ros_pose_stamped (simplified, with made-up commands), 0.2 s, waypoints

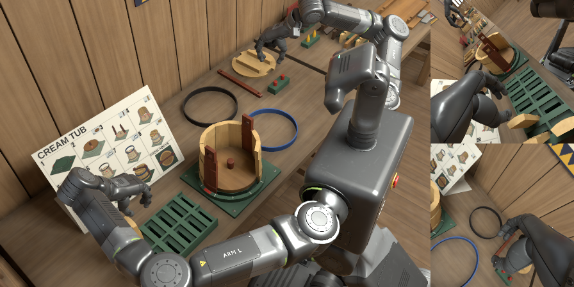R 401 -330 303, 0 0 -100, 99 16 0, 40, tips 15 20 124, 24 74 126, 6 74 125, -10 40 66, -22 39 59. L 464 316 214, -1 -5 -100, 24 97 -5, 28, tips 14 -25 124, 24 -68 126, 6 -68 125, -10 -40 66, -21 -39 60. Base. Camera -66 707 1146, 38 -55 -74, -85 -53 -4
right_pose: {position: {x: 0.4005, y: -0.3295, z: 0.3027}, orientation: {x: 0.647, y: 0.763, z: 0.001, w: 0.001}}
right_gripper: {position: 0.0396}
right_thumb: {thumb_x: 0.0148, thumb_y: 0.0196, thumb_z: 0.1242}
right_index: {index_x: 0.0238, index_y: 0.0744, index_z: 0.1255}
right_middle: {middle_x: 0.0063, middle_y: 0.0740, middle_z: 0.1250}
right_ring: {ring_x: -0.0100, ring_y: 0.0401, ring_z: 0.0661}
right_little: {little_x: -0.0216, little_y: 0.0390, little_z: 0.0593}
left_pose: {position: {x: 0.4645, y: 0.3156, z: 0.2145}, orientation: {x: 0.120, y: 0.993, z: -0.023, w: 0.000}}
left_gripper: {position: 0.0277}
left_thumb: {thumb_x: 0.0145, thumb_y: -0.0254, thumb_z: 0.1243}
left_index: {index_x: 0.0236, index_y: -0.0683, index_z: 0.1256}
left_middle: {middle_x: 0.0058, middle_y: -0.0680, middle_z: 0.1253}
left_ring: {ring_x: -0.0095, ring_y: -0.0404, ring_z: 0.0663}
left_little: {little_x: -0.0214, little_y: -0.0393, little_z: 0.0598}
base: {forward: 0.0000, left: 0.0000, turn_left: 0.000}

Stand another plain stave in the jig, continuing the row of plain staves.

right_pose: {position: {x: 0.4005, y: -0.3297, z: 0.3023}, orientation: {x: 0.647, y: 0.763, z: 0.001, w: 0.000}}
right_thumb: {thumb_x: 0.0148, thumb_y: 0.0190, thumb_z: 0.1242}
right_ring: {ring_x: -0.0101, ring_y: 0.0400, ring_z: 0.0662}
right_little: {little_x: -0.0211, little_y: 0.0390, little_z: 0.0590}
left_pose: {position: {x: 0.4767, y: 0.3431, z: 0.1966}, orientation: {x: 0.089, y: 0.996, z: -0.017, w: 0.001}}
left_gripper: {position: 0.0276}
left_thumb: {thumb_x: 0.0147, thumb_y: -0.0258, thumb_z: 0.1243}
left_index: {index_x: 0.0235, index_y: -0.0684, index_z: 0.1256}
left_middle: {middle_x: 0.0058, middle_y: -0.0676, middle_z: 0.1252}
left_ring: {ring_x: -0.0096, ring_y: -0.0404, ring_z: 0.0655}
left_little: {little_x: -0.0210, little_y: -0.0392, little_z: 0.0594}
base: {forward: -0.0002, left: -0.0001, turn_left: 0.000}
